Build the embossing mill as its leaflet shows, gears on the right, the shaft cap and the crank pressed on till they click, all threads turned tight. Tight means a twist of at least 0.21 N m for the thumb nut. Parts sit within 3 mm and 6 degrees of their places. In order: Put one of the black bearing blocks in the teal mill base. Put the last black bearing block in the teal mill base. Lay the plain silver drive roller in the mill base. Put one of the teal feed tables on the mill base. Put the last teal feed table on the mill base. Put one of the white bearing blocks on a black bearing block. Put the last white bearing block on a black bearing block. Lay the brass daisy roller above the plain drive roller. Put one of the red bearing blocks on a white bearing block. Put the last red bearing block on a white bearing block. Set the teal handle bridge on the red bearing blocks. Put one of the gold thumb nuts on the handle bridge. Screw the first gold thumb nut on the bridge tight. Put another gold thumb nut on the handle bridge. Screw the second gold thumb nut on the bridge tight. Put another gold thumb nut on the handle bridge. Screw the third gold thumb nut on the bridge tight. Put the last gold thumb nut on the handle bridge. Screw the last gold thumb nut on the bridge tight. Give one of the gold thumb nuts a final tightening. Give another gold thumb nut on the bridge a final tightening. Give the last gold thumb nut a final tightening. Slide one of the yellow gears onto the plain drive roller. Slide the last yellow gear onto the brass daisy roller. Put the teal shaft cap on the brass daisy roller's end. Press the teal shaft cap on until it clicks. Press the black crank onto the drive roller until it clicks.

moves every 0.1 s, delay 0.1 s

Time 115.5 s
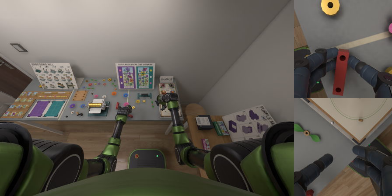C558 R528701353500600499571499430032t500475645i512524647m488524646e551656256 L448726347480598508537500593013t500514644i512485647m488484646e442657241 E500557

L471439506499510499500
L451423512498518499500
L434417516498524499500
L422423519498528500500
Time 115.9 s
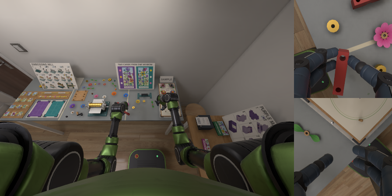C558 R528701353500600499571499430032t500475645i512524647m488524646e551656256 L438708349482598509548501588013t500514644i512485647m488484646e442657244 E500557

L416435520499530500500
L413456520499531501500
L412475520499531501500
L413489520499531501500
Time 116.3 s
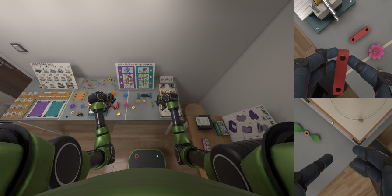C558 R528701353500600499571499430032t500475645i512524647m488524646e551656256 L408688357486598513577502563013t500514644i512485647m488484646e435654261 E500557

L413495520499531501500
L414497520500531501500
L415499520501530502500
L421511518501528502500
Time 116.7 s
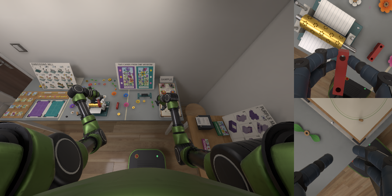C558 R528701353500600499571499430032t500475645i512524647m488524646e552656256 L379687364491598517595503533013t500514644i512485647m488484646e417645279 E500557

L428523516501526503500
L443523512501521502500
L459514508501516502500
L477504504
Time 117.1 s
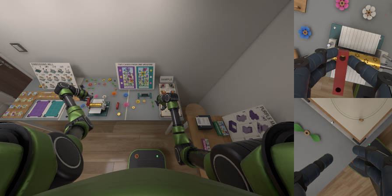C558 R529701353500600499571499430032t500475645i512524647m488524646e552656255 L360693369494598520599504509013t500514644i512485647m488484646e401631291 E500557

Lt500488495m500512495
L498498500500501501500
hold
hold
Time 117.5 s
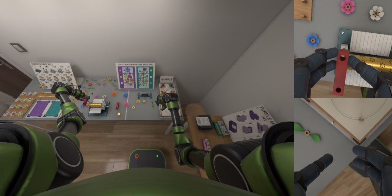C558 R529701353500600499571499430032t500475645i512524647m488524646e552656256 L356694370494598521600505504013t500514644i512485647m488484646e398628293 E500557

hold
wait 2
L502498499
hold
hold
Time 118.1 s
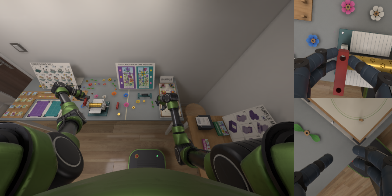C558 R528701353500600499571499430032t500475645i512524647m488524646e552656256 L356694370494598521600505504013t500514644i512485647m488484646e398628293 E500557

hold
L502502498
L502506497501501500500
L502509497
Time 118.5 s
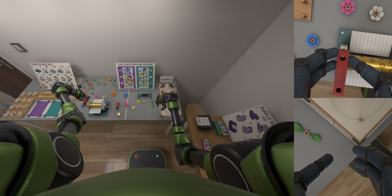C558 R528701353500600499571499430032t500475645i512524647m488524646e552656256 L356695370494598521600505503013t500514644i512485647m488484646e399628293 E500557

L501509497
L501509498
L501509499
L501507499
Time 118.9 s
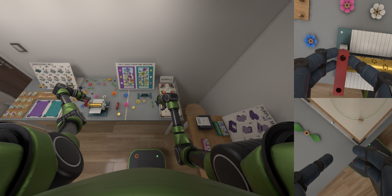C558 R528701353500600499571499430032t500475645i512524647m488524646e552656256 L356698369494598521600505503013t500514644i512485647m488485646e398628293 E500557

L501505499500500501500
hold
L501501499
hold
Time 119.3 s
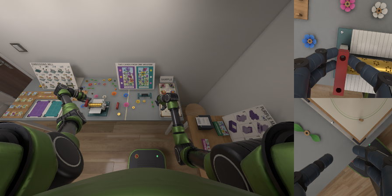C558 R529701353500600499571499430032t500475645i512524647m488524646e552656256 L356700369494597521600506503013t500515644i512485647m488485646e398628293 E500557

hold
hold
L501504499
L501509499
L501514498
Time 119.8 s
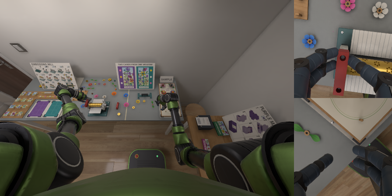C558 R528701353500600499571499430032t500475645i512524647m488524646e552656256 L356702370494597521600506503013t500515644i512485647m488485646e398627294 E500557

L501515499
L501512499
hold
hold
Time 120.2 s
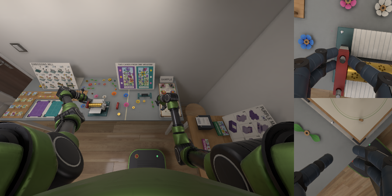C558 R529701353500600499571499430032t500475645i512524647m488524646e552656256 L356706370494598521600506503013t500514644i512485647m488485646e397625295 E500557

hold
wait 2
Lt500491497i500510496m500509496
Lt500497499i500504499m500503499
Lt500501500i500499500m500499500
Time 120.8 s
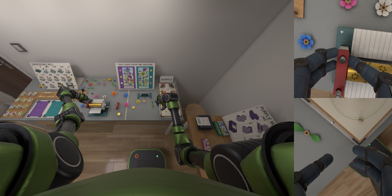C558 R528701353500600499571499430032t500475645i512524647m488524646e552656256 L356706370494597521600506503015t500516645i512484647m488484646e397625295 E500557

Lt500502500i500498500m500498500
Lt500503500i500497500m500497500
Lt500504500i500496500m500496500
hold
Lt500503500i500497500m500498500
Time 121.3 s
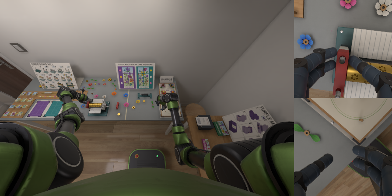C558 R528701353500600499571499430032t500475645i512524647m488524646e552656256 L356707370494598521600506503021t500519645i512481647m488481646e397625295 E500557

R501498499 L501497498t500502500i500498500
R501490499 L501491498t500502501
R501478499 L502484499501502501500
R501457499500498500500 L507473499503508503500m500499501
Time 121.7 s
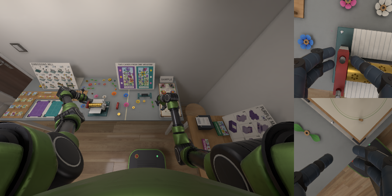C558 R528700353500600499571499430032t500475645i512524647m488524646e552655256 L356705370494597521600506503026t500522645i512479647m488479646e397626294 E500557

R501439499500494500500 L514467499506516507500t500504500i500496500m500495501
R501427499500483500500 L523467499510527514500t500505500i500495500
R501426498500474500500 L531472499514537521500m500496500
R500440499500471501500 L537477500515543528500
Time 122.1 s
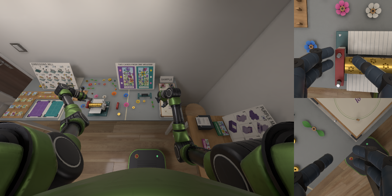C558 R528681353500600500578500437032t500475645i512524647m488524646e552654263 L360696370489595531597516484033t500526646i512475647m488476647e406636288 E500557

R501458499500475501500 L541479500515545532500
R501477499499484500500 L541480501513545535500
L541480501509544536500
R500496498500497500500 L540480501502543536500
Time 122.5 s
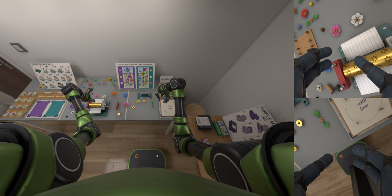C558 R528667353500600500591500459032t500475645i512524647m488524646e551652270 L372689371479581554566553447036t500527646i512474647m488474647e421647277 E500557

L540480502496541535500
L540479503490541534500
L539479503487540532500
R501500500 L539479503485540532500
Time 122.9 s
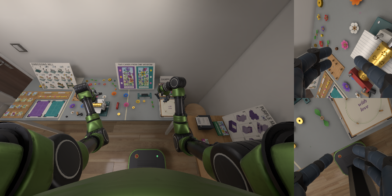C558 R528667353500600500592500461032t500475645i512524647m488524646e551652270 L385682372476575562510565425036t500527646i512474647m488474647e430650274 E500557

L539480503483540531500
L539481503481541529500
L539483503477542526500
L538487504472544521500
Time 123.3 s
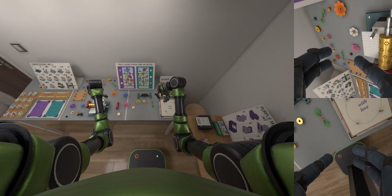C558 R528667353500600500592500461032t500475645i512524647m488524646e551652270 L397676374478579558454544423036t500527646i512474647m488474647e436651275 E500557

L538491505467545516500
L537495506464547511500
L537497506463549506500
L535498505465549502500
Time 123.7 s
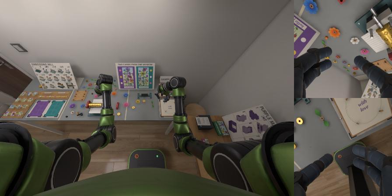C558 R528667353500600500592500461032t500475645i512524647m488524646e551652270 L410674375487593535414508449036t500527646i512474647m488474647e440647284 E500557

L532498504469546499500
L526498503476537497500
L518498502484526497500
L510498501491515497500
